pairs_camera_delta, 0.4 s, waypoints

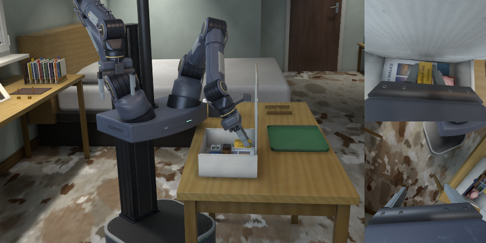R -227 -98 1527, 3 96 29, 90 -16 41, 100. L 238 74 1604, 53 83 19, -15 30 -94, 33. Base. Camera 643, -4 -95 -30

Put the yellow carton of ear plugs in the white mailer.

R: position x=+0 y=+0 z=+0 | L: position x=+2 y=+55 z=+16 rotation rx=-0.4 ry=+0.1 rz=-0.2 grip=-2 | base forward=+0 left=+0 turn_left=+0.0
